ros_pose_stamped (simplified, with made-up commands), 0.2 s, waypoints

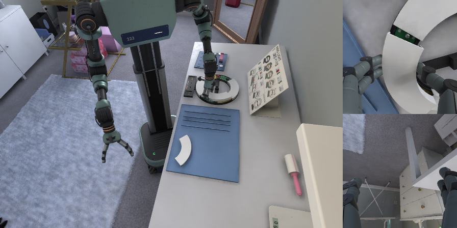R 470 -290 137, 55 0 -83, 0 100 0, 126, tips 0 -75 146, 12 74 147, -12 74 147. L 126 353 54, 3 2 -100, -66 75 0, 51, tips 0 34 145, 12 -34 146, -12 -34 147. Base. Camera 1085 -78 1121, -63 10 -77, 25 96 -8
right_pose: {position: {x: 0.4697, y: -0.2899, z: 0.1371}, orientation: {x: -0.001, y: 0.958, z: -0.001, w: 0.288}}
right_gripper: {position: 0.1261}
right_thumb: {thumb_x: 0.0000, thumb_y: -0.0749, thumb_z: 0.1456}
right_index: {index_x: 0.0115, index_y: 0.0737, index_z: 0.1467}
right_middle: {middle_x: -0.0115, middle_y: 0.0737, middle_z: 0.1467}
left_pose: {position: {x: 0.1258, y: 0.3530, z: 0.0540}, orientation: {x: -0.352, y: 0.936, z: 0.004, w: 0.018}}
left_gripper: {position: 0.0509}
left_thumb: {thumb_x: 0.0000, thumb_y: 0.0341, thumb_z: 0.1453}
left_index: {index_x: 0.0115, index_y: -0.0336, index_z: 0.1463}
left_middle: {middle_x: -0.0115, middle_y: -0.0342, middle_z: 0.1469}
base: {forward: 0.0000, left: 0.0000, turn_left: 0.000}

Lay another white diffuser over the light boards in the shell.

right_pose: {position: {x: 0.4697, y: -0.2898, z: 0.1372}, orientation: {x: -0.001, y: 0.957, z: -0.001, w: 0.289}}
right_index: {index_x: 0.0115, index_y: 0.0736, index_z: 0.1468}
right_middle: {middle_x: -0.0115, middle_y: 0.0736, middle_z: 0.1468}
left_pose: {position: {x: 0.1261, y: 0.3533, z: 0.0484}, orientation: {x: -0.352, y: 0.936, z: 0.005, w: 0.019}}
left_gripper: {position: 0.0359}
left_thumb: {thumb_x: 0.0000, thumb_y: 0.0133, thumb_z: 0.1403}
left_index: {index_x: 0.0115, index_y: -0.0177, index_z: 0.1433}
left_middle: {middle_x: -0.0115, middle_y: -0.0174, middle_z: 0.1438}
